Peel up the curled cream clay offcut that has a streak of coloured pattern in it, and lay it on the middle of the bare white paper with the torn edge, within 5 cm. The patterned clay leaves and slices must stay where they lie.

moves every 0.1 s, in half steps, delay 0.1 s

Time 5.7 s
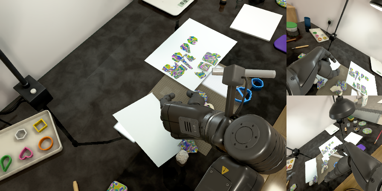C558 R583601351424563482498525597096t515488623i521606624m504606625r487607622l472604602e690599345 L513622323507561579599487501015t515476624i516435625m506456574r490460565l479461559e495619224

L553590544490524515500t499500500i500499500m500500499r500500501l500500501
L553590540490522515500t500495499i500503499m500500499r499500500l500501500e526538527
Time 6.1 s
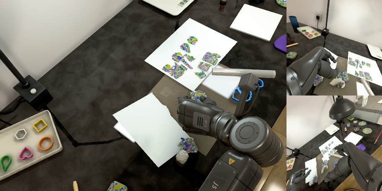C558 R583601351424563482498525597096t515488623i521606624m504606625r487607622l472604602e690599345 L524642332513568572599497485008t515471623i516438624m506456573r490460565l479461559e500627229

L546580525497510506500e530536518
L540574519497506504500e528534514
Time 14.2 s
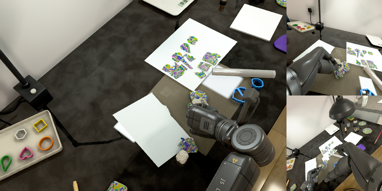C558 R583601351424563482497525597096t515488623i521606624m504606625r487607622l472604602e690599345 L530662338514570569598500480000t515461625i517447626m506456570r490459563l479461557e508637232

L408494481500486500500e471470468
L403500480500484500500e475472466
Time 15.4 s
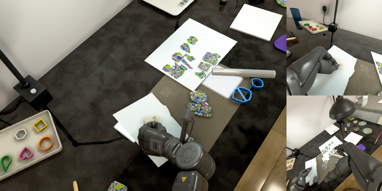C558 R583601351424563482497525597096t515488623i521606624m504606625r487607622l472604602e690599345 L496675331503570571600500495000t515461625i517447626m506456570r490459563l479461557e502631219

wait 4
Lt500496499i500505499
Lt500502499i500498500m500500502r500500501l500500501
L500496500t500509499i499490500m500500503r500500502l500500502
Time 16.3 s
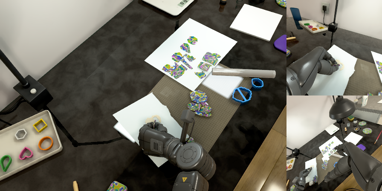C558 R583601351424563482497525597096t515488623i521606624m504606625r487607622l472604602e690599345 L496675331503570571600500495000t515463625i516444626m506456572r490459564l479461558e502631219

Li499495499
Lr500501501
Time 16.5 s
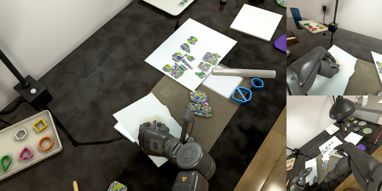C558 R583601351424563482497525597096t515488623i521606624m504606625r487607622l472604602e690599345 L496675331503570571600500495010t515471624i515434626m506456574r490459565l479461559e502631219

hold
L501492497t500504500i500496500
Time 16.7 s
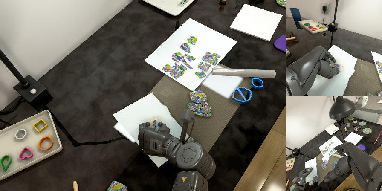C558 R583601351424563482497525597096t515488623i521606624m504606625r487607622l472604602e690599345 L496675331503570571600500495012t515472624i515434625m506456574r490460566l479461560e502631219

L503482496t500510500i500490500
L502468495t500512500i500488500
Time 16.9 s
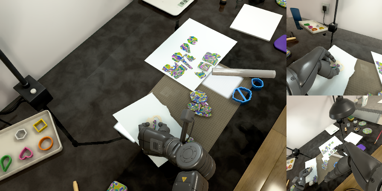C558 R583601351424563482497525597096t515488623i521606624m504606625r487607622l472604602e690599345 L496674330503570571600500495018t515476624i515430625m506456574r490460566l479461560e502631219

L501454490e485476492
L500440479t500504500e478466485
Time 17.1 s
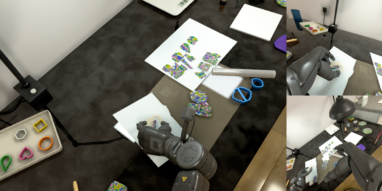C558 R583601351424563482497525597096t515488623i521606624m504606625r487607622l472604602e690599345 L496669330503570571600500495029t515484624i515423625m506456574r490460566l479461560e500629218

L500428466
L499428460
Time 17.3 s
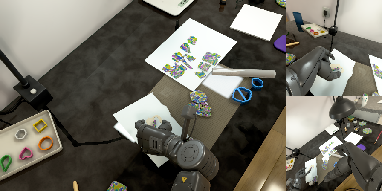C558 R583601351424563482497525597096t515488623i521606624m504606625r487607622l472604602e690599345 L495664328503570571600500495030t515485624i515422625m506456574r490460566l479461560e499627217

L501438459
L501452463
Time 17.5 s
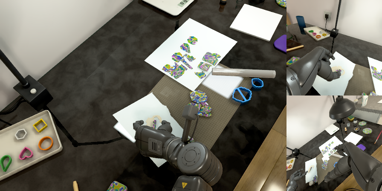C558 R583601351424563482497525597096t515488623i521606624m504606625r487607622l472604602e690599345 L495656322503570571600500495031t515485624i515421625m506456574r490460566l479461560e496621212

L500466470
L501480481
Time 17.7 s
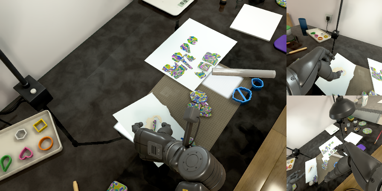C558 R583600351424563482497525597096t515488623i521606624m504606625r487607622l472604602e690599345 L495652319503570571600500495031t515485624i515421625m506456574r490460566l479461560e495618209

L502490492
hold
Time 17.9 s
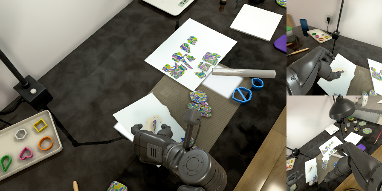C558 R583601351424563482497525597096t515488623i521606624m504606625r487607622l472604602e690599345 L495652318503570571600500495031t515485624i515421625m506456574r490460566l479461560e495617208

hold
hold
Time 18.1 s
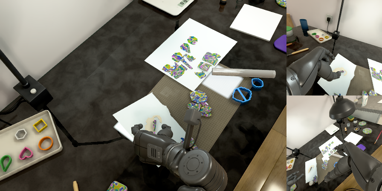C558 R583601351424563482497525597096t515488623i521606624m504606625r487607622l472604602e690599345 L495651318503570571600500495031t515485624i515421625m506456574r490460566l479461560e495617208

hold
hold
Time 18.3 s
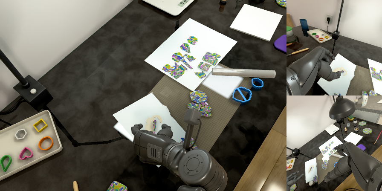C558 R583601351424563482497525597096t515488623i521606624m504606625r487607622l472604602e690599345 L495651318503570571600500495031t515485624i515421625m506456574r490460566l479461560e495617208

hold
hold
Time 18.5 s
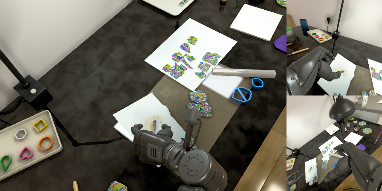C558 R583601351424563482497525597096t515488623i521606624m504606625r487607622l472604602e690599345 L495651318503570571600500495031t515485624i515421625m506456574r490460566l479461560e495617208

hold
hold
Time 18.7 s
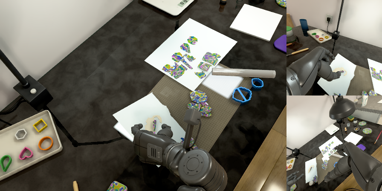C558 R583601351424563482497525597096t515488623i521606624m504606625r487607622l472604602e690599345 L495651318503570571600500495031t515485624i515421625m506456574r490460566l479461560e495617208

done
